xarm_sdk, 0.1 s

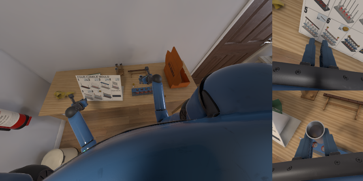R 552 -263 1053, 68 19 -71, 27 -96 0, 27. L 550 276 1013, 70 -6 -71, -8 -100 0, 16. Base. Camera 92 -24 1739, 46 -18 -87, -37 -93 0
right.set_servo_cartesian([551.7, -263.4, 1053.4, -180.0, -44.8, 15.4])
right.set_gripper_position(244)
left.set_servo_cartesian([549.8, 276.0, 1013.2, -179.8, -44.9, -4.7])
left.set_gripper_position(141)
base.move(0.0, 0.0, 0.0)

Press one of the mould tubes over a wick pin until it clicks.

right.set_servo_cartesian([550.7, -257.0, 1053.1, -180.0, -44.9, 15.4])
right.set_gripper_position(0)
left.set_servo_cartesian([549.9, 275.8, 1013.3, -179.8, -44.9, -4.7])
base.move(0.1, -0.1, 0.0)
